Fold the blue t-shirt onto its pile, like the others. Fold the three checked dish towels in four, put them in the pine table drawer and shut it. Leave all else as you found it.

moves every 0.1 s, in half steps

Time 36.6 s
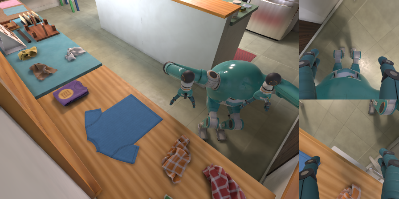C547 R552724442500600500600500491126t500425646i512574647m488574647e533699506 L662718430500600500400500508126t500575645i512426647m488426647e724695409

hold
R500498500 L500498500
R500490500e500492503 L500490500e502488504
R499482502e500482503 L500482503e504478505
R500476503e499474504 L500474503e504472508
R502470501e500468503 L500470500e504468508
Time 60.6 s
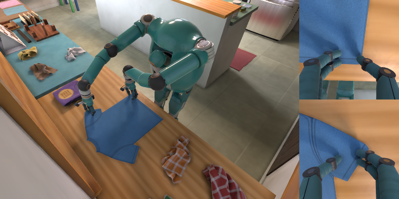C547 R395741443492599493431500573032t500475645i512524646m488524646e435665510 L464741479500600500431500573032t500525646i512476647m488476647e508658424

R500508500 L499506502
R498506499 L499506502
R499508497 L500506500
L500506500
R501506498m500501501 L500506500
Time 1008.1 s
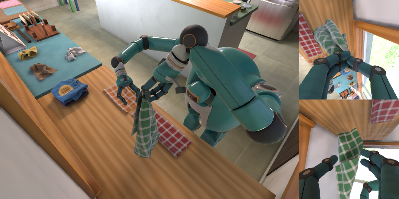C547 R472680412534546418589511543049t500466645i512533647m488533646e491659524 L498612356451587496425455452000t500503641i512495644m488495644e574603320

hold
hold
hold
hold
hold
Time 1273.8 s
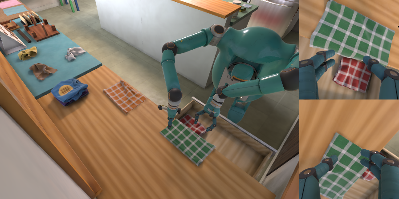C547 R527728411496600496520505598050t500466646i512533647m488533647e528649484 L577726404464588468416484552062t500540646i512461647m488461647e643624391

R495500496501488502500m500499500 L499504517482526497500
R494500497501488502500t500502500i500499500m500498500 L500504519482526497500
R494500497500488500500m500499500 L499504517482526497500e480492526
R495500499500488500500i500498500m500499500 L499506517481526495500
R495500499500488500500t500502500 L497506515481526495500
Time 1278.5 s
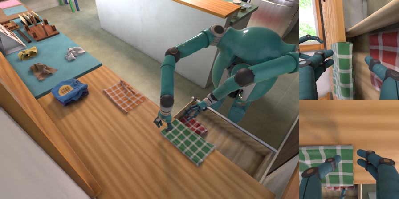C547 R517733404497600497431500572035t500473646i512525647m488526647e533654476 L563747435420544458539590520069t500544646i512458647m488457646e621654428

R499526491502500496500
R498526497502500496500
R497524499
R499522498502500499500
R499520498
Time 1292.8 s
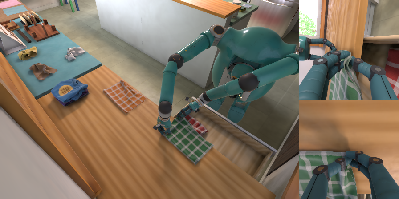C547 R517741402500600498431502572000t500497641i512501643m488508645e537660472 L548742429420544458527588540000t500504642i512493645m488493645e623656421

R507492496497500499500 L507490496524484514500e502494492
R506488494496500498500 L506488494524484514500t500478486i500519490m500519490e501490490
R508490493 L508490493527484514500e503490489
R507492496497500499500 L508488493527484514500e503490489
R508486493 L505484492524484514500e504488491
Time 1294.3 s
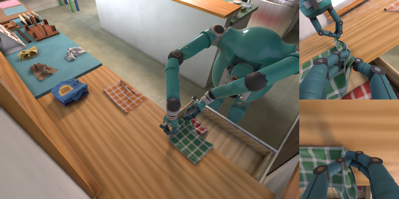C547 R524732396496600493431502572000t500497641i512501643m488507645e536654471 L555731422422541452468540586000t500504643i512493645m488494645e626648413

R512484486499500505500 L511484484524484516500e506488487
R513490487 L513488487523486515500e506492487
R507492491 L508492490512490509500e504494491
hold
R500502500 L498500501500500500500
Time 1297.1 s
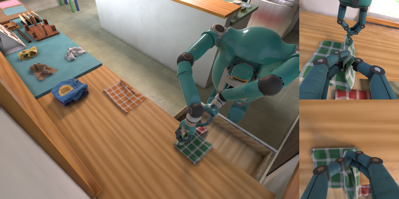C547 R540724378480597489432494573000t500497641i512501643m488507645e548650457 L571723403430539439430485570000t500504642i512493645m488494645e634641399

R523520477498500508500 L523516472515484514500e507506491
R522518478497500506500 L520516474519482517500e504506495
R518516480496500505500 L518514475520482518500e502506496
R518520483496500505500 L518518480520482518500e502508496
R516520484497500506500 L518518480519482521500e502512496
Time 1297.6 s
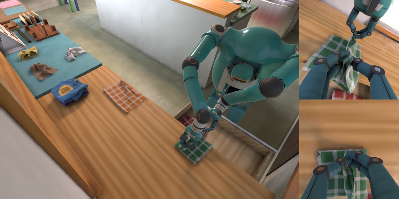C547 R546729372474595486433492573000t500497641i512501643m488507645e555653451 L577728396434539435425462554000t500504642i512493645m488494644e635643398

R516518484497500506500 L517516481519482521500e503512498
R515520486496500505500 L513518483520484518500e502512496
R508512490 L507510489512490512500e502508499
hold
hold
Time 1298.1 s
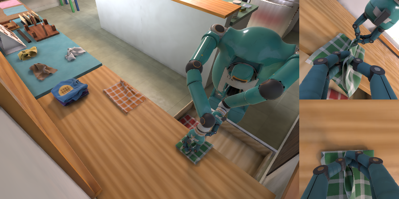C547 R548733369470594484433491574000t500497641i512501643m488507645e559656449 L580731392437538433426446540000t500504642i512493645m488494644e635645397

hold
hold
hold
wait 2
R500500500
hold
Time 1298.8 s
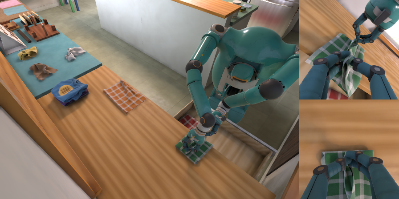C547 R548733369470594484433492574000t500497641i512501643m488507645e559656449 L580731393437538433426446540000t500504642i512493645m488494644e635645397

hold
R504506495499500503500 L504506495510492508500
R510510489 L508512490518484515500e510516489
R512512486499500503500 L510514489521480520500e510516489
R512510486500500504500 L509510488521480520500e510516489
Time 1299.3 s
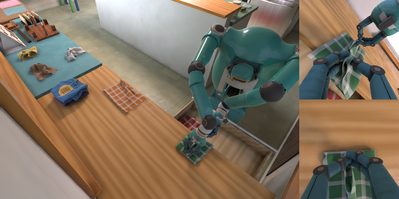C547 R550735367468593483433491574000t500497641i512501643m488507645e562657447 L581733391440540431429434524000t500504642i512493645m488494644e637648395

R512512488500500504500 L510512489520482518500e513516487
R511510487499500503500 L510510489520482518500e513516487
R509508488498500504500 L508510490518482519500e512514488
R512510488 L509510488517482518500e510514489
R510508489 L509510488517484518500e513514490
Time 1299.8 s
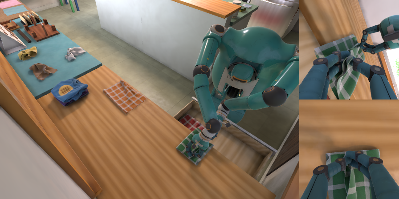C547 R553737364466592483433489574000t500497641i512501643m488507645e569660444 L584736388444542428438422502000t500504642i512493645m488494644e640652392

R510506489497500502500 L507510489517484518500e513512490
R510506489 L508510490517484518500e513512490
R508510490498500501500 L508510490516484516500e513512490
R505504492498500501500 L505504492509490511500
hold
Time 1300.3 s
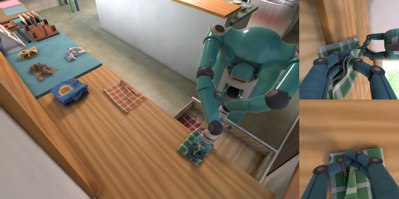C547 R555738361465592481434490574000t500497641i512501643m488507645e574662443 L586738385448544427451414483000t500504642i512493645m488494644e644655390

hold
hold
hold
hold
hold
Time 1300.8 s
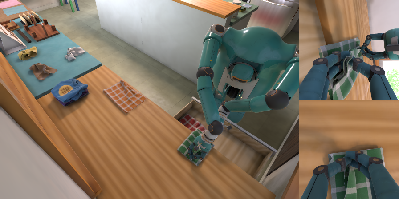C547 R555739361465592481434490574000t500497641i512501643m488507645e574662443 L586738385448544427451414484000t500504642i512493645m488494644e644655390

hold
hold
hold
hold
hold
R500498500t500516491i500490495m500483492
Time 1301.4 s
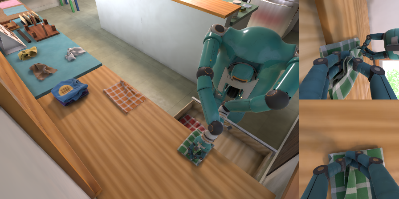C547 R555739361465592481434490574000t500497641i512501643m488508645e574662443 L586738385448544427451414484000t500504642i512493645m488494644e644655390

R500498500497498499500t500504498i500500499m500493498
R500498500t500491503i500511503m500504501
R500498500t500487504i500513504m500507502
R500498500499500498500t500487504i500510503m500507501
Rt500490502i500508501m500507501
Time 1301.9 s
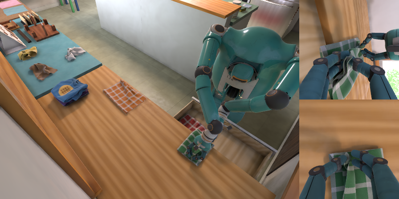C547 R555738361465592479433491574010t500486645i512512646m488513646e572661444 L586738385448544427451414484000t500504642i512493645m488494644e644655390

R500498500499500498500t500495500
Rt500496500i500505500m500504500
R502498499497498499500t500498500m500503500
R503500498495498496500
R504498495493498492500
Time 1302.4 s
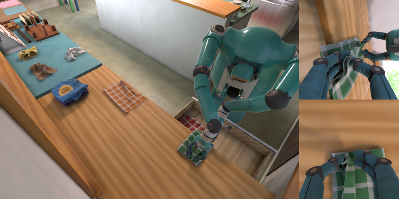C547 R555738360468592476432495573022t500480646i512519646m488519647e569660445 L586738385448544427451414484000t500504642i512493645m488494644e644655390

R508498493491498493500i500501500
R511498491491498493500
R512500488491498493500
R515498486491498493500t500499500m500501500
R515498486491498493500
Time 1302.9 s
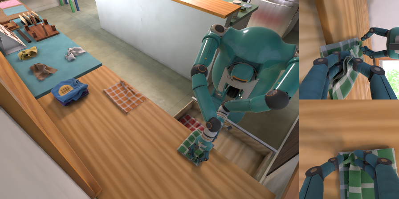C547 R559737357474591469430505572023t500479646i512519647m488519647e566660446 L586738385448544427451414484000t500504642i512493645m488494644e644655390

R513498487491498493500
R513500490491498493500
R511496491491498493500i500501500
R509492495494498494500
R507488496t500499500m500501500
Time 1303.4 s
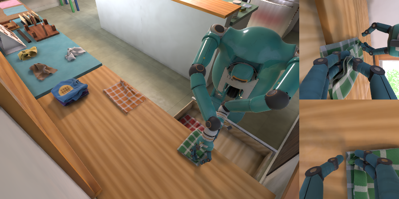C547 R562736355480590462430514570024t500479646i512520647m488520647e564660447 L586738385448544427451414484000t500504642i512493645m488494644e644655390

R510482497496498498500
R510474497i500501500
R506470499
R505470504501500497500t500499500
R503472510504500495500
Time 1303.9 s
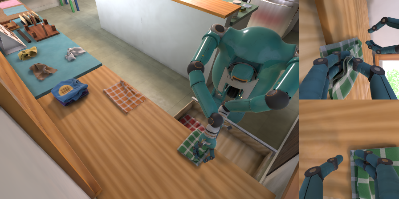C547 R564729355482590461430516569026t500478646i512521647m488521647e561656448 L586738385448544427451414484000t500504642i512493645m488494644e644655390

R496472514510500494500i500501500m500501500
R491470524515500494500
R485470534516500495500t500499500i500501500m500501500
R479468543514500496500
R473468549515500494500t500499500i500501500m500501500
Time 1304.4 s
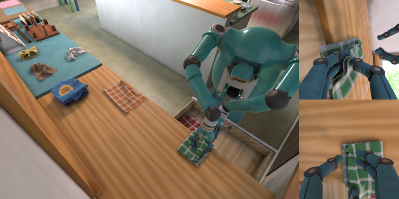C547 R560721364486595472430510571028t500477646i512522647m488522647e555650451 L586738385448544427451414484000t500504642i512493645m488494644e644655390

R470466555515500494500
R471468557514500496500
R482480536510500497500
R494494513
hold
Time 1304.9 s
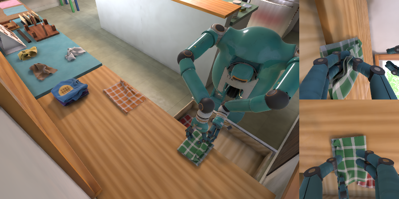C547 R556715374490598480431507572029t500476646i512523647m488523647e547646457 L586738385448544427451414484000t500504642i512493645m488494644e644655390

hold
L500498500503498501500i500519490m500517491
L500496500505496504500t500485491i500514493m500512494
L502498499504494507500t500499499i500503499m500502499
L503498498504494507500t500510503i500494501m500493502e500498500
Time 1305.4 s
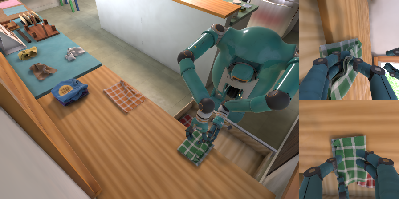C547 R556715374489598481431507572029t500476646i512523647m488523647e547646457 L586738385449544426455413480000t500505643i512493645m488493645e644655389

L503498498506496506500t500512503i500492501m500491502
L502498496506496506500t500512503i500492501m500491502
L504500495504496507500t500507501i500493501m500493501e501496497
L504498495504496507500t500504500
L505498497504496507500t500503500i500496500m500496500e501494497
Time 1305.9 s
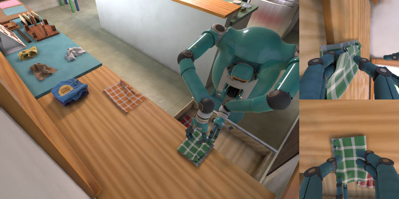C547 R556716374489598481431507572029t500476646i512523647m488523647e547646457 L587737384449544426461412474018t500518646i512483647m488483647e645654389

L507498496504496507500
L509498495t500502500e501494497
L509500492i500499500m500498500e499490498
L514500492i500499500m500499500e501488497
L520500491t500501500i500499500m500499500e502488496
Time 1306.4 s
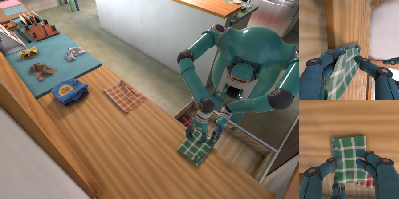C547 R555715374489598481431507572029t500476646i512523647m488523647e547646457 L590737382449544426463411472023t500521646i512480647m488480647e645652388

L523498491e501486497
L521498492500498500500t500501500i500499500m500499500e499486498
L520500495e498488501
L520500498t500501500i500499500m500499500e498490501
L522498506t500501500i500499500e498492501
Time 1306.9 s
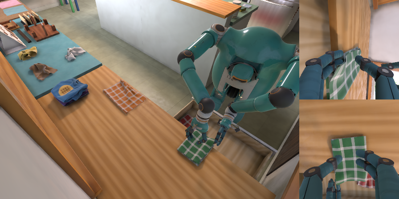C547 R556715374489598481431507572029t500476646i512523647m488523647e547646457 L596737381449544426464411472026t500522646i512479647m488479647e645649388

L525498511t500502500i500498500m500499500e498494501
L527496514500500500500e498496501
L530496519m500498500e498498501
L529498522i500499500e497502502
L527498521500500500500t500503500i500497500m500496500e496502505
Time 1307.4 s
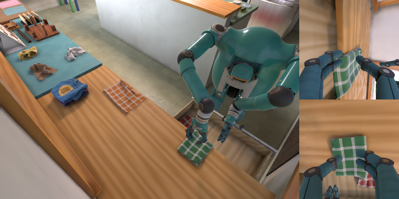C547 R556715374489598481431507572029t500476646i512523647m488523647e547646457 L603736386449544426464411472029t500524646i512477647m488477647e644649388

L522500522504502502500t500504500i500496500e489496509
L518500522506506503500e480488517
L511504523506506503500t500505500i500495500m500495500e475486521
L505504525508506505500t500503500i500497500m500497500e476488526
L502504527508506505500t500506500i500494500m500494500e477490528
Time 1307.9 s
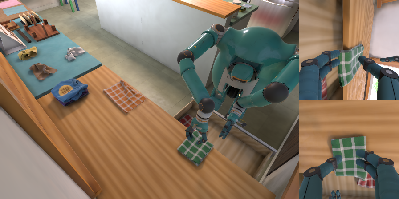C547 R555715373489597480431507572029t500476646i512523647m488523647e547645457 L607736393443546432466412469041t500530646i512471647m488471647e639646393

L502506527506506503500e478494525
L501504518e486498515
Le494500506
hold
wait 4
L497498499
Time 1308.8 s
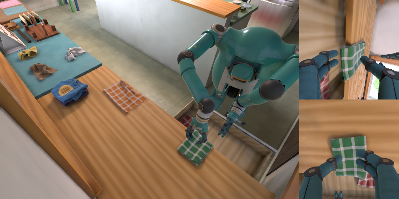C547 R556715374489598481431507572029t500476646i512523647m488523647e547646457 L607737396442547434466412467049t500534646i512467647m488468647e636645396

hold
L500498500
hold
hold
R498498501500502500500 L495502503501500502500t500503500i500497500m500497500
R498498504502506499500 L491506508t500504500i500496500m500496500
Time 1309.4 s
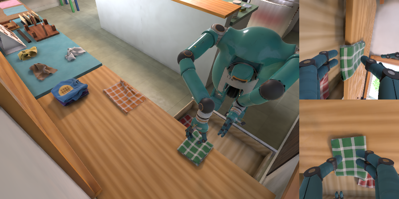C547 R555715374489598481432507573029t500476646i512523647m488523647e547646457 L606737396441547434466412467051t500535646i512466647m488466647e636645396

R497498506502506499500 L489508509t500505500i500495500m500495500
R496496509501506497500 L488508507503500501500t500503500e504512495
R494496513501506497500 L485508506t500504500i500495500m500495500e506512494
R494498517502506499500 L486508504
R493496520502506499500 L483508503501500502500t500505500i500495500m500495500
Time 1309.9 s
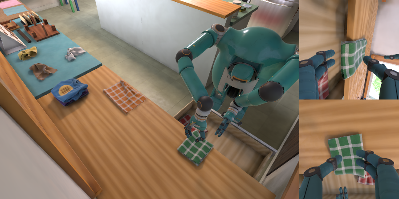C547 R554714377490598482436507577029t500476646i512523647m488523647e545645459 L602739398441547434467412466063t500541646i512460647m488460647e636648396

R492496521501506497500 L483510503
R490496522501508497500 L483510503t500505500i500495500m500495500
R489498525501508497500 L482512501
R490498527501506497500 L481512500501498502500t500505500i500495500m500495500
R490496527502506499500 L479512501t500504500i500496500
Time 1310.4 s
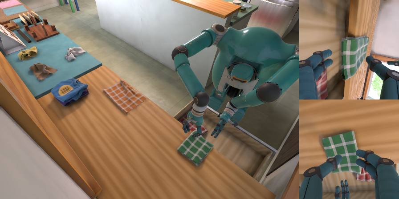C547 R551714384491598483441508581029t500476646i512523647m488523647e540644464 L597742398441547434468412465076t500547646i512454647m488454647e636651398

R488496528502506499500 L480510502t500505500i500495500m500495500
R487496529501508497500t500498500i500502500m500502500 L479512501501500502500t500504500
R488496535498512497500 L476514498t500505500i500495500m500495500
R487496540496518493500t500497500i500503500m500503500 L472516496
R484496547495522491500 L468518493t500504500i500496500m500495500e493508511
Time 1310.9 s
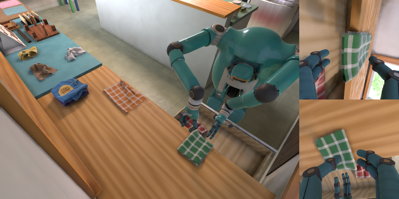C547 R548712393492598483452512587034t500474646i512525647m488525647e534642473 L591746397441547434469412465088t500554646i512448647m488448647e635654399

R482496552496522493500t500497500i500503500m500503500 L467520492i500497500
R483496554496522493500 L470514488t500504500i500496500m500496500
R486498550495522491500t500497500i500503500m500503500 L473510486
R490500546498524492500t500497500i500503500m500503500 L476506484
R492500542499526491500t500497500i500503500m500503500 L479502484m500498499
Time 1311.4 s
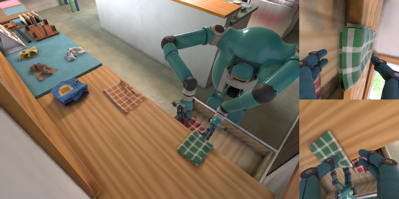C547 R545712407495598480473518595042t500470646i512529647m488529647e526641487 L583749394441547434469412465097t500558646i512444647m488444647e634656401

R493502539499526491500t500497500i500503500m500504500 L483500482i500499500
R493504539499526491500t500497500i500503500 L484500484
R495504538500526493500t500496500i500504500m500504500 L484500484
R496504537500528493500 L484500484t500501500i500499500
R497506534499528491500t500496500i500504500m500504500 L485500483
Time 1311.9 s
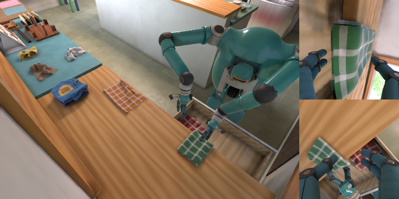C547 R543713417497598480500520598051t500465646i512534647m488534647e523641497 L579749389441547434469412464098t500558646i512443647m488442646e635656400

R499506533499526491500 L488500484
R502508531499526491500t500496500i500504500m500504500 L488500484
R502508527499524491500 L490500487
R502506515501516495500 L493498492
R501502506
